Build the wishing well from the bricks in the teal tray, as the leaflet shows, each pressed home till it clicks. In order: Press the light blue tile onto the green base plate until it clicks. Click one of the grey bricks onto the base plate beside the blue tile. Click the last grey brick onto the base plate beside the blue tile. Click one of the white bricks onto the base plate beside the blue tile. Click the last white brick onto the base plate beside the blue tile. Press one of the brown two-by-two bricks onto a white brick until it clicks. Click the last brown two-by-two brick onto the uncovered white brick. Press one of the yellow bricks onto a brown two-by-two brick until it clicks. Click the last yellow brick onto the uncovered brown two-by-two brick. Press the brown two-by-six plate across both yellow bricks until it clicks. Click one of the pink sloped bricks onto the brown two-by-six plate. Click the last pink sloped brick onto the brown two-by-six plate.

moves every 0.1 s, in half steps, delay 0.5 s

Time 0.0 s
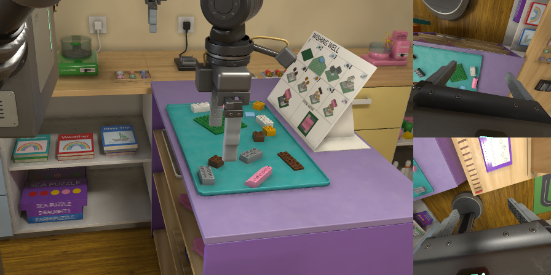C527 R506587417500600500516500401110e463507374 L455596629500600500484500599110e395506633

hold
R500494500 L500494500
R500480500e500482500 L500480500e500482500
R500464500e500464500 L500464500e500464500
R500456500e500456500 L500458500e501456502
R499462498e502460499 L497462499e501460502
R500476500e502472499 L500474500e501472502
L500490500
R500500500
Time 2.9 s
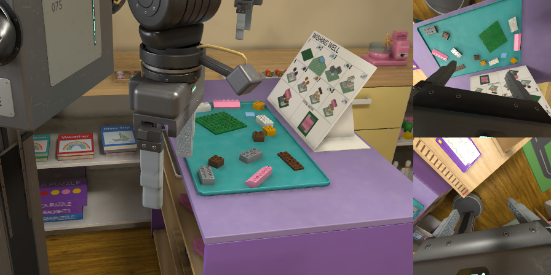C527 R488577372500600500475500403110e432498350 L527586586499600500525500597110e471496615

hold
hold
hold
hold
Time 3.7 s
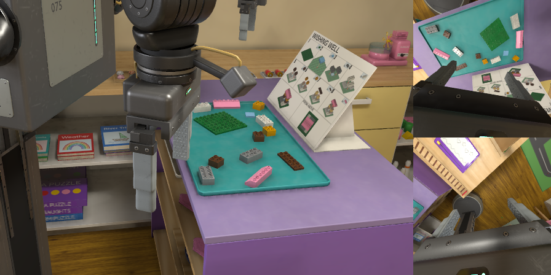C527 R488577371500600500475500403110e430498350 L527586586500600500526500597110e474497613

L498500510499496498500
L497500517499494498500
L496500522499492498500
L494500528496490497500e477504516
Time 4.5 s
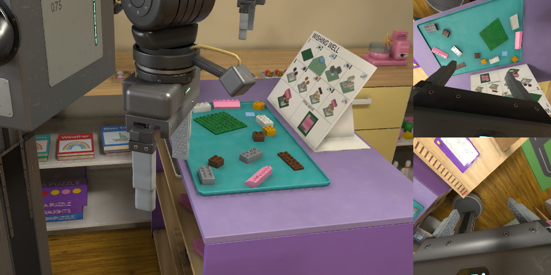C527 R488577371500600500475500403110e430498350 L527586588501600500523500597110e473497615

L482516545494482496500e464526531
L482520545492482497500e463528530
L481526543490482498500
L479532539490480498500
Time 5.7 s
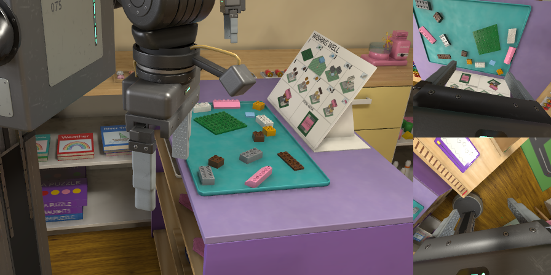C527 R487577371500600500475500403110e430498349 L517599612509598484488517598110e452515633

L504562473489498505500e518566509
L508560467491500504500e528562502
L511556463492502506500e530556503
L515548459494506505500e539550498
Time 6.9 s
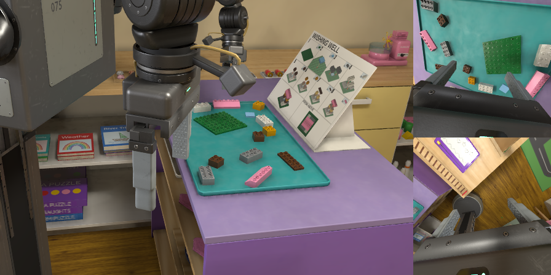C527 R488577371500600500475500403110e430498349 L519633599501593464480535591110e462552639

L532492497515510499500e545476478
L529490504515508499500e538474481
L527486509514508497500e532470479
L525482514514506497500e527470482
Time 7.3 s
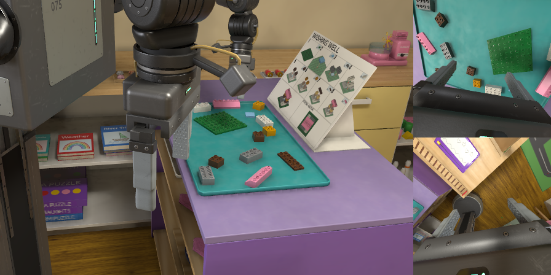C527 R488577371500600500475500403110e430497349 L524637593496594467487532594110e472555635

L525480519516504496500e521468487
L521480521516502496500e518470487
L519478520514502497500e514468488
L517478521512502496500e513472487
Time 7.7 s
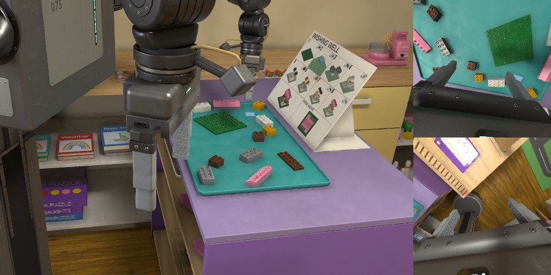C527 R488577371500600500475500403110e430497350 L531636592495597477493522597110e481550631

L515480521512502496500e507476492
L512482519510502497500e507480492
L510484515508500498500e507480492
L509486513508500498500
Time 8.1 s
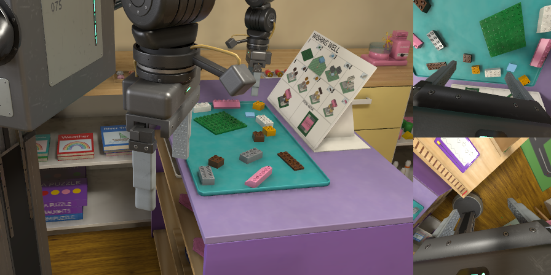C527 R488577371500600500475500403110e430497350 L537632596497599489497511599110e486544628

L507490510
L503494505
hold
hold
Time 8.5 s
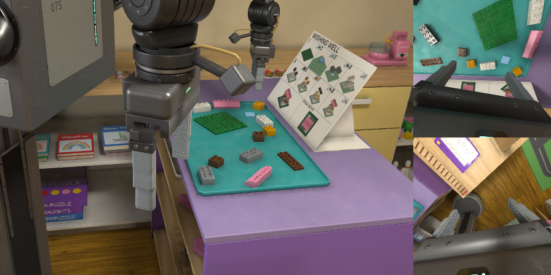C527 R488577371500600500475500403110e430497350 L540627600499600497499503600110e488539626

hold
L500514513502500499460
L499532530502500499460e492528511
L497550548500500500460e487544515
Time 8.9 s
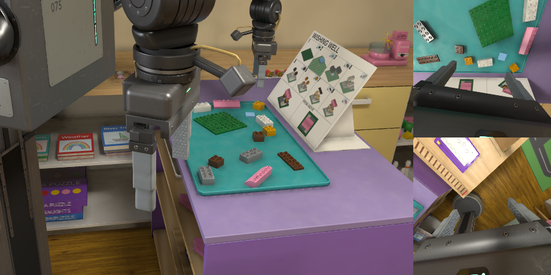C527 R488577371500600500475500403110e430497350 L541626602500600500499500600110e488537625

L496564563500500500460e486552516
L496572569500500500460e488548513
L496574572e493544508
L497574557e500538504
L498574541e505536497
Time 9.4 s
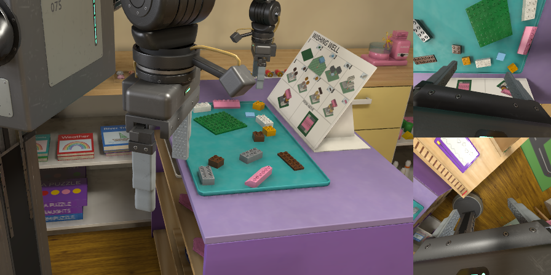C527 R488577371500600500475500403110e430497350 L541627604500600500499500600107e488539626

L500560522e508528494
L500542509
L500520500
L499508498
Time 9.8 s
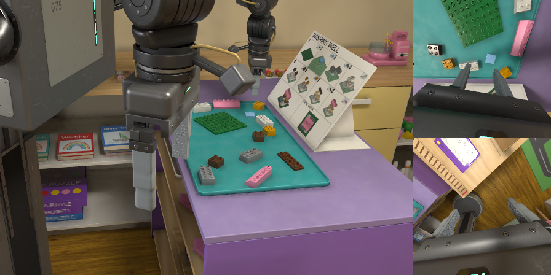C527 R488577371500600500475500403110e430498350 L540643618499600500499500600046e486549628

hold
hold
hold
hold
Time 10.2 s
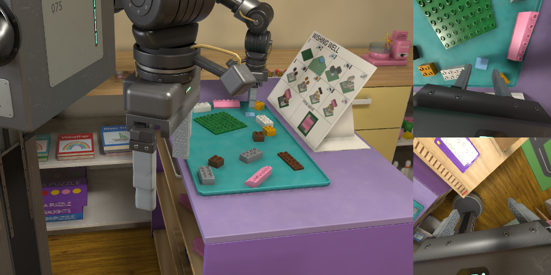C527 R488577371500600500475500403110e430497350 L540656624499600500499500600046e487555627

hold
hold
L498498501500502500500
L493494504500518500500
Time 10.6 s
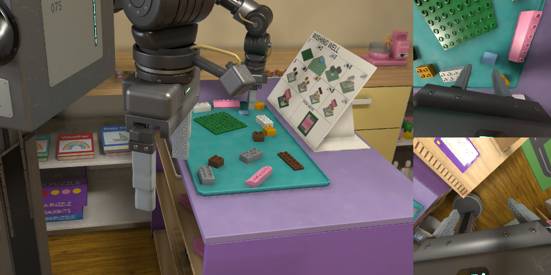C527 R488577371500600500475500403110e430498350 L540657624500600500499500600046e488555627

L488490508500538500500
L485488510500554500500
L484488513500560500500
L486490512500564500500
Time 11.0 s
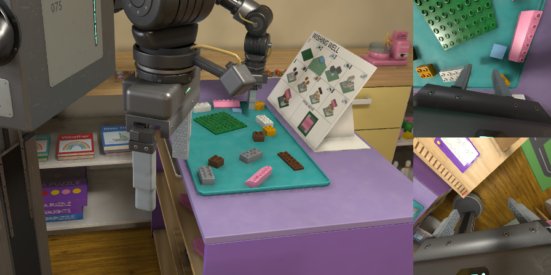C527 R488577371500600500475500403110e430498350 L540657624500600500499500600046e488555627

L485490510500566500500
L485488510500566500500
L485488510500566500500
L483490511500566500500
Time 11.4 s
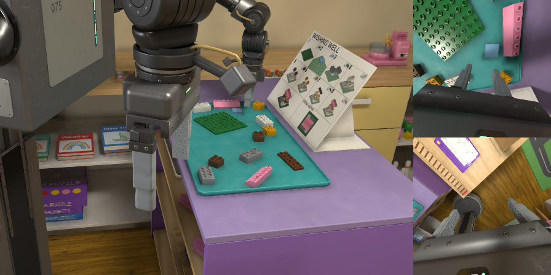C527 R488577371500600500475500403110e430498350 L537655626500600500528500596046e485555629

L483492511500566500500
L483496511500564500500
L484502513500564500500
L489510510500562500500
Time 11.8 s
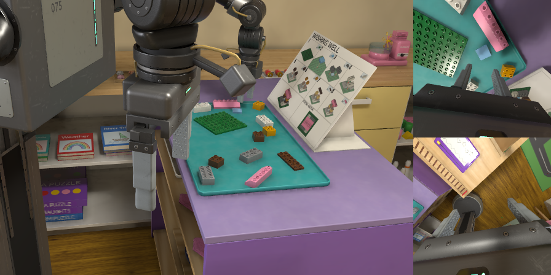C527 R488577371500600500475500403110e430498350 L534652628500600500569500573046e481554631

L490518507501556502500
L495524503501536502500
L498524501500516500500
L498516501
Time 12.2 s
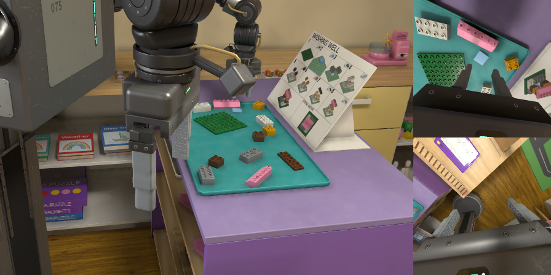C527 R488577371500600500475500403110e430498350 L531651630500600500594500533046e477554633

hold
hold
hold
hold
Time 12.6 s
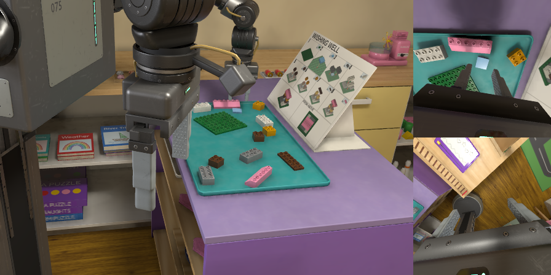C527 R488577371500600500475500403110e430498350 L529655631499600500600501501046e477555633

hold
hold
L501518497
L501536497
L501538497
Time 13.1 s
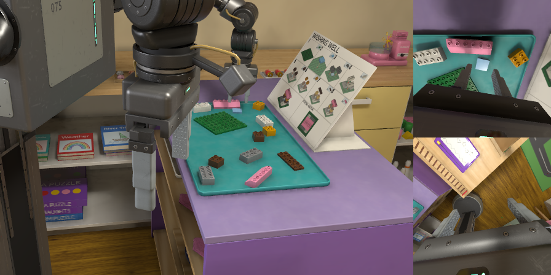C527 R488577371500600500475500403110e430498350 L529657632500600500600500500046e477555633

L500530500
L500518500
L500508500
L500502500
hold
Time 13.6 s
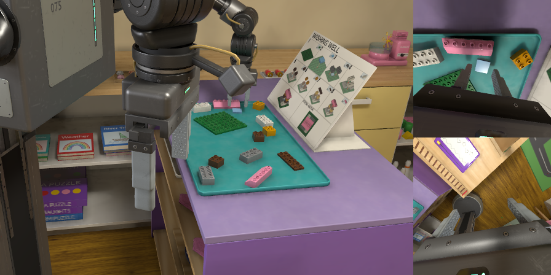C527 R487577371500600500475500403110e430498350 L529661631499600500600501500046e479556632

hold
L500500500500500500477
hold
hold
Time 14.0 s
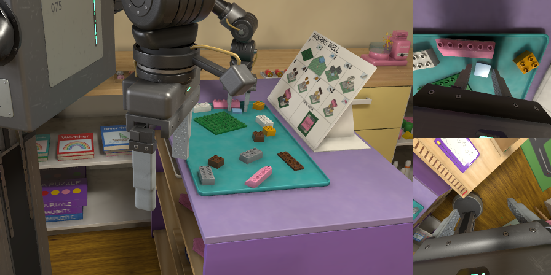C527 R488577371500600500475500403110e430498350 L529665631500600500600500500046e481558631

hold
hold
hold
L498478496500494500500
L494458492500488500500
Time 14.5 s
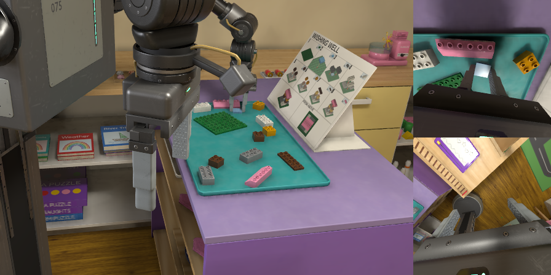C527 R488577371500600500475500403110e430498350 L529665631500600500600500500032e481558631

L484454472500478500500
L472460453500468500500
L467470438500464500500
L462480434500462500500
L462486432500462500500
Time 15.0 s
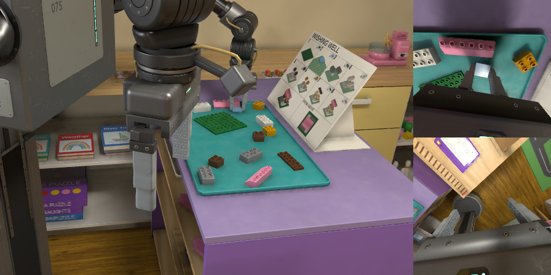C527 R488577371500600500475500403110e430498350 L529662631500600500600500503031e480557631

L462490434498462501500
L465504439498462501500
L469520446498464501500
L480532465498476501500
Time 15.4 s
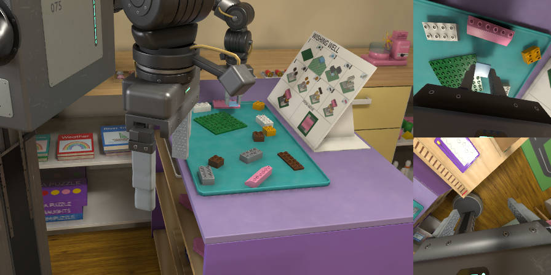C527 R487577371500600500475500403110e430498350 L523654621500600500597499525031e473556635

L493534486500488500500
L498526496
L500514500
hold
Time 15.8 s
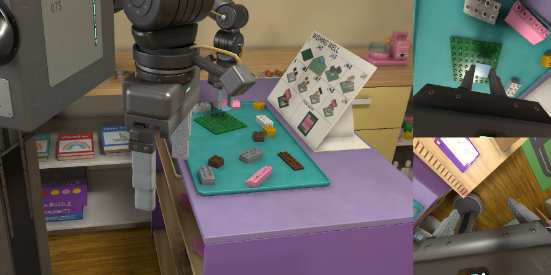C527 R487577371500600500475500403110e430498350 L517653609501600500588499548031e470556636

L500500500
hold
hold
hold
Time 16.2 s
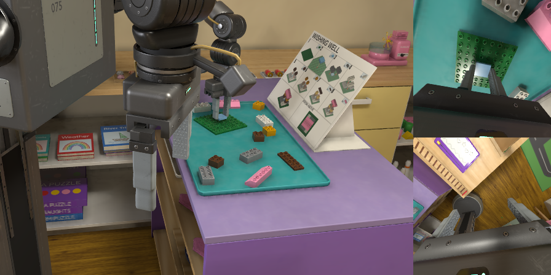C527 R488577371500600500475500403110e430498350 L514660604500600500581500558031e473557635

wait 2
L502506499
L504510498
L502514499
L500512500
L496506502
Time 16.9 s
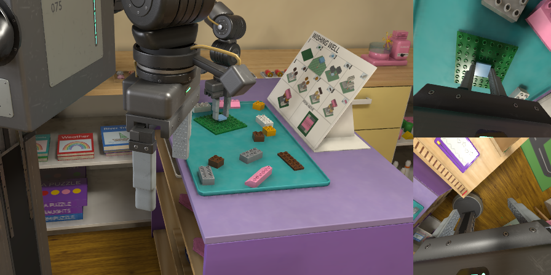C527 R488577371500600500475500403110e430498350 L514660604500600500582500558031e473557635

L495502503
L497502499
L502500495
L503502496
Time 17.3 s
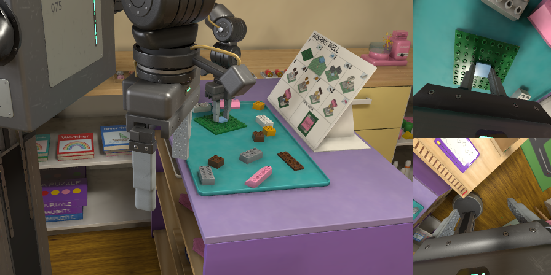C527 R488577371500600500475500403110e430498350 L514662604500600500581500558031e474557634

L501504502
L499510503
L501516502
L501516502
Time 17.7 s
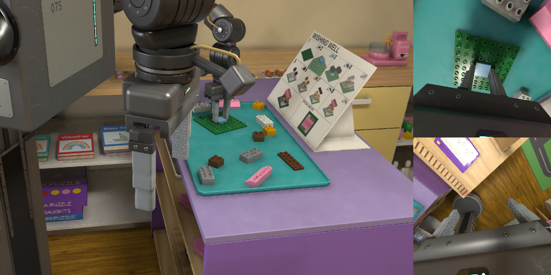C527 R488577371500600500475500403110e430498350 L514662604500600500581500558031e474557634

hold
L501514502500502500500
hold
hold
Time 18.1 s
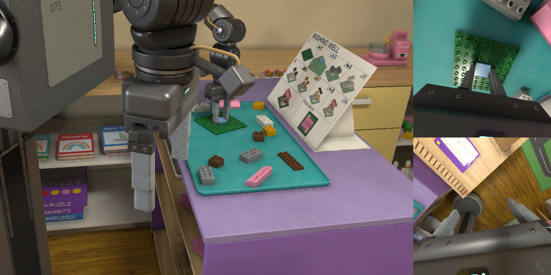C527 R487577371500600500475500403110e430498350 L514663604501600500581499558031e474558634

L501508502
L500502500500502500510
L500500500500502500509
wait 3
L500494500
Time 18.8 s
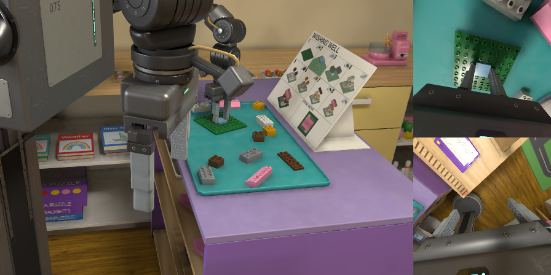C527 R487577371500600500475500403110e430498350 L514663604500600500581500558031e475558634

L500488500
L500490500
L498496501
hold
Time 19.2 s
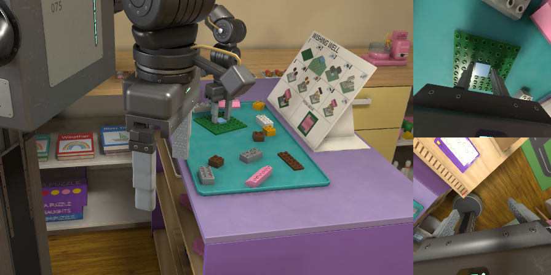C527 R488577371500600500475500403110e430498350 L514663604500600500582500557040e475558634

L498500501500500500473
hold
L500500500
hold
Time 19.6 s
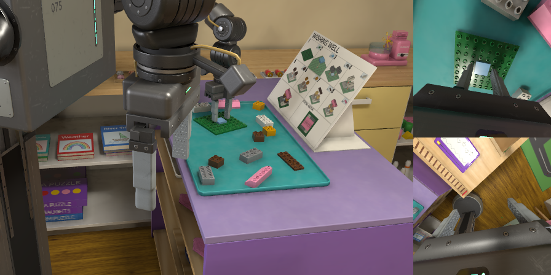C527 R488577371500600500475500403110e430498350 L514661604500600500582500557040e474557634

hold
hold
L500502500
L500508500
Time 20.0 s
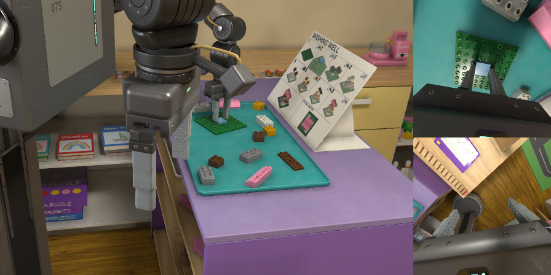C527 R488577371500600500475500403110e430498350 L514661604500600500582500557023e474557634

L500510500
L500510500
L500510500
L500514500
L500514500
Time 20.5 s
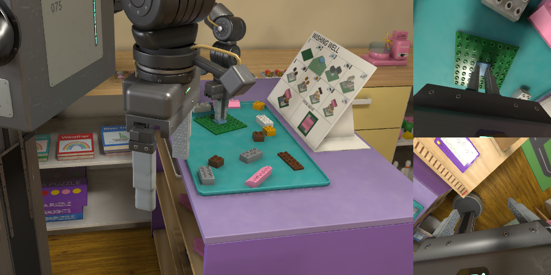C527 R488577371500600500475500403110e430498350 L514662604500600500582500557013e474557634

hold
hold
L500508500
L500498500
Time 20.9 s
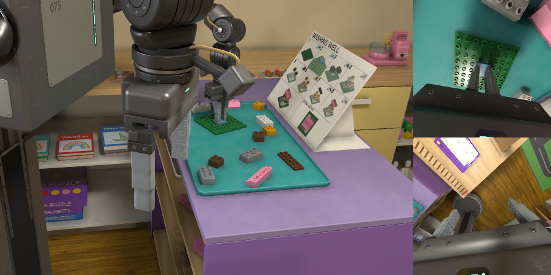C527 R487577371500600500475500403110e430498350 L514662604500600500582500557013e474558634

L500480496
L497460486500502500533
L494456456500508500500
L489464425500512500500
L489478403500514500500
